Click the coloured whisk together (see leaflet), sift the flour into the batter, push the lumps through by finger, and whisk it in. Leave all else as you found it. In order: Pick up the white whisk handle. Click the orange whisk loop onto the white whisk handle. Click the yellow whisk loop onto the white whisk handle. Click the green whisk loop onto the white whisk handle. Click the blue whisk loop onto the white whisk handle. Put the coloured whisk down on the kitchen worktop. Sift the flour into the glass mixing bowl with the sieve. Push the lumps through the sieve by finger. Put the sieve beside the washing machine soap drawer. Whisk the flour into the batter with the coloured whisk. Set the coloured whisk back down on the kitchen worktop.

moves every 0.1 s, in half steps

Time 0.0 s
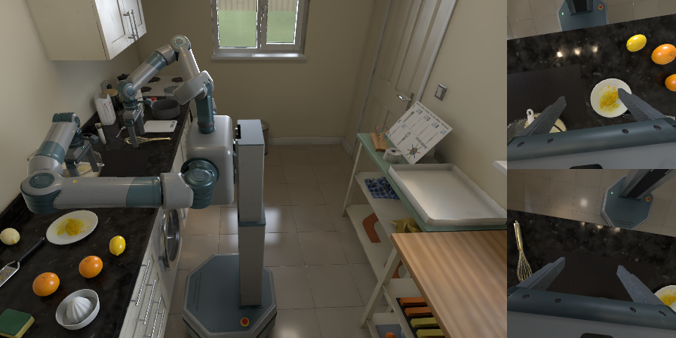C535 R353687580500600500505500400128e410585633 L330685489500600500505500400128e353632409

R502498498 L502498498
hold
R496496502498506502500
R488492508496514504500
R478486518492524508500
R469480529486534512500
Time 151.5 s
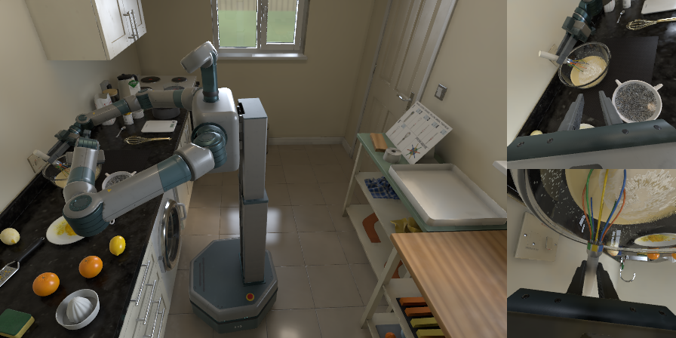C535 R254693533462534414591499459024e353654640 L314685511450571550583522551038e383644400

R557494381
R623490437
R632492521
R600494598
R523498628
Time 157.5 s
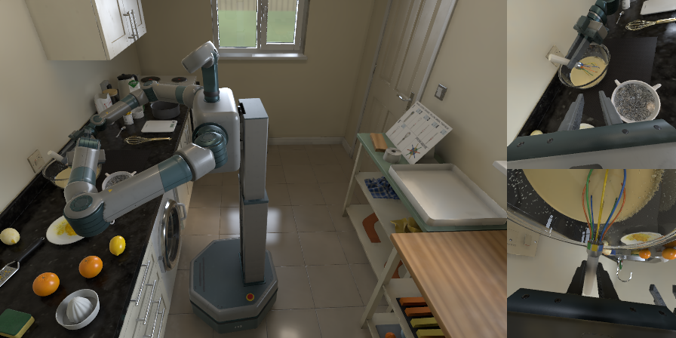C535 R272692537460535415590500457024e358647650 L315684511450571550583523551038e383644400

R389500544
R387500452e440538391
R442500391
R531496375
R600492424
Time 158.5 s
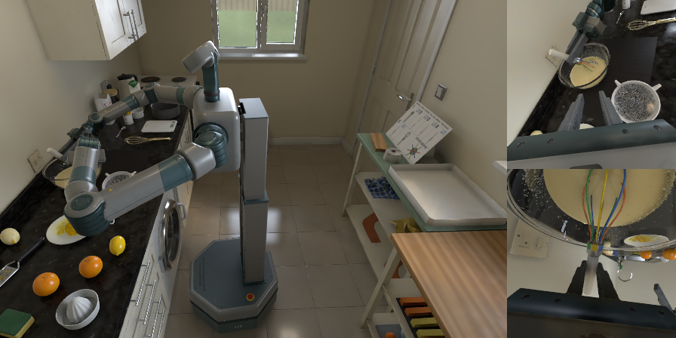C535 R266692541461534415591500458024e359651651 L315684512450571550583523551038e383644400

R393500440
R461498379
R543494379
R613492442
R622492521
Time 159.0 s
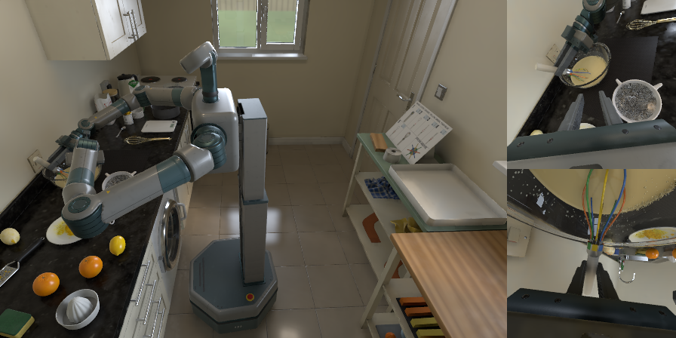C535 R264692522460535415590500457024e351649638 L314685510450571550583522551038e383644400

R564494585
R496496590
R455500539
R456502487
R475498469
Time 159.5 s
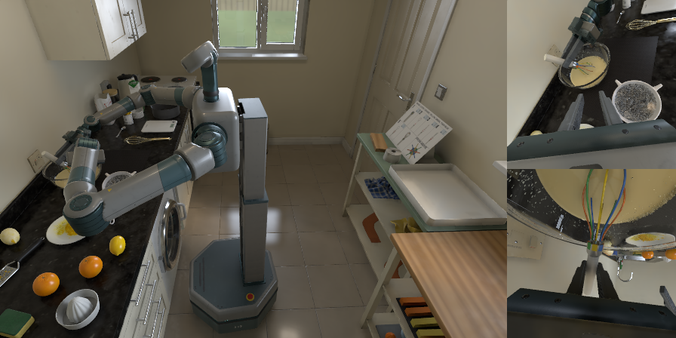C535 R266692534461534415591499458024e356651646 L314685511450571550583522551038e383644400

hold
hold
hold
hold
hold
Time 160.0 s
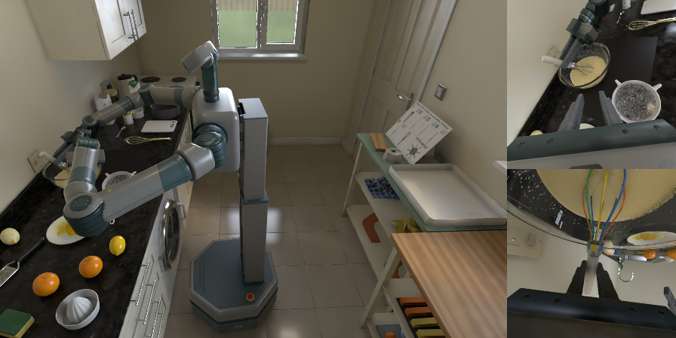C535 R265692532460534415591500458024e355650644 L315684511450571550583522551038e383644400

hold
R504498500
hold
R504496502
hold
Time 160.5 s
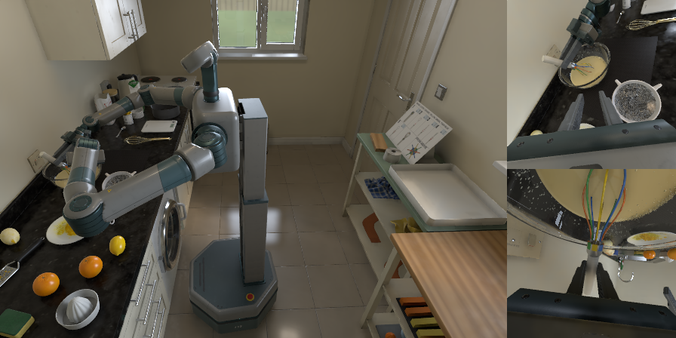C535 R265692532460534415591500458024e355650645 L315684511450571550583522551038e383644400

hold
hold
R502488500
R504478500
R504462502e496482500
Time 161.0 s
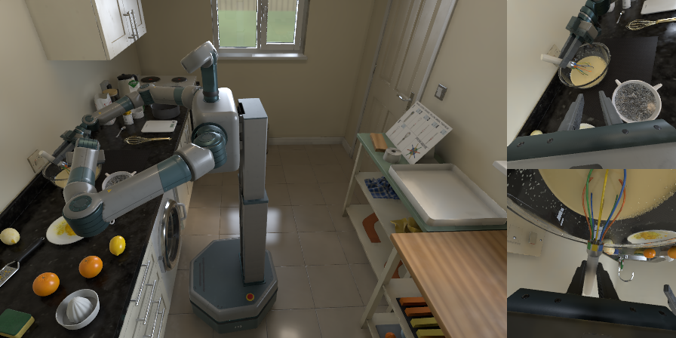C535 R265690532460534415591500458024e355649645 L314684511450571550583522551038e383644400

R504448502e498476502
R502434502
R504424502
R504418502
R504412502
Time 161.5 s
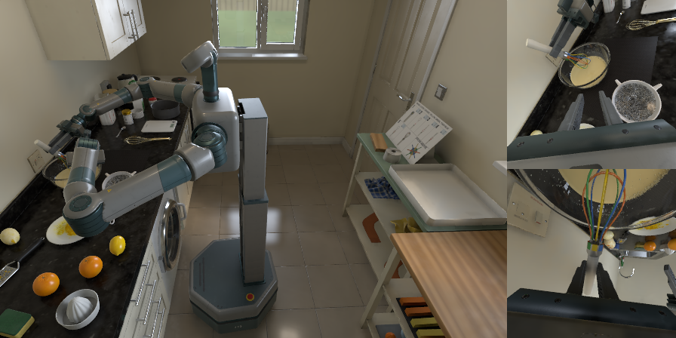C535 R265677533460534415590500457024e355640647 L315684511450571550583522551038e383644400

R504410500
R504414500
R504430500
R504448500
R504470500
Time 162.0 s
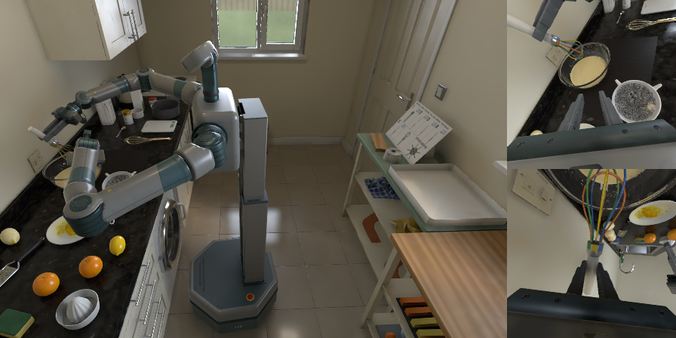C535 R265661533460535415591500458024e355629648 L315684511450571550583522551038e383644400

R502486500
hold
hold
hold
hold
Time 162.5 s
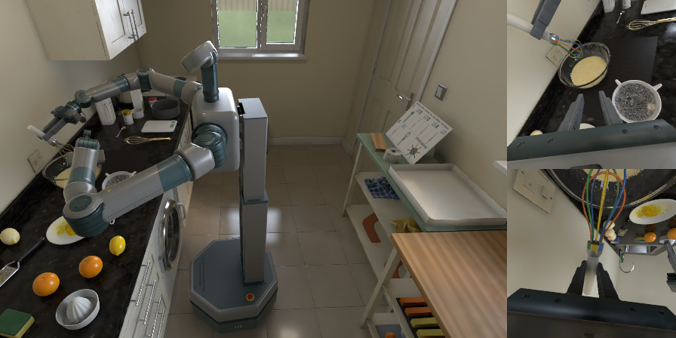C535 R265659533460534415591500458024e355628648 L314684511450571550583522551038e383644400

hold
R506496500
hold
hold
hold
